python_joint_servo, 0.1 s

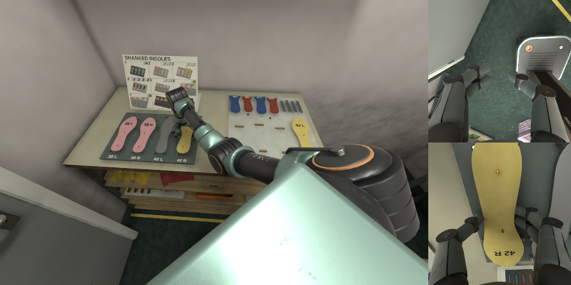R joints 42 0 58 -1 -100 -49, 627 -243 884, 1 -2 -100, 66 75 -1, 51, tips 0 -35 145, 12 32 146, -12 35 146. L joints -38 9 128 0 -92 89, 207 291 774, -3 13 -99, -11 -99 -12, 30, tips 0 24 145, 12 -23 147, -12 -23 147. Torso joints 758. Base. Head -36 52. Camera 113 -44 1512, 50 -36 -79, -59 -81 0
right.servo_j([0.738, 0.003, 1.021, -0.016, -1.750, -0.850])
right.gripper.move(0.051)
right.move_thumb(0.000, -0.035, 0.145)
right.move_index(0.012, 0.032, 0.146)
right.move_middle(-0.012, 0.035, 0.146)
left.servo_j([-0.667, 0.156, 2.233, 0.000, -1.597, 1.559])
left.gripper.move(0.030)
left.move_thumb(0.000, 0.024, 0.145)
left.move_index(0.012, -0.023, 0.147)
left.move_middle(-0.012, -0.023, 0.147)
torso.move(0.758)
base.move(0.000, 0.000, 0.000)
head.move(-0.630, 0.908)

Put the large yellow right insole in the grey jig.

right.servo_j([0.737, 0.000, 1.020, -0.024, -1.741, -0.849])
right.gripper.move(0.037)
right.move_thumb(0.000, -0.023, 0.143)
right.move_index(0.012, 0.024, 0.145)
right.move_middle(-0.012, 0.025, 0.145)
left.move_index(0.012, -0.023, 0.146)
left.move_middle(-0.012, -0.023, 0.146)
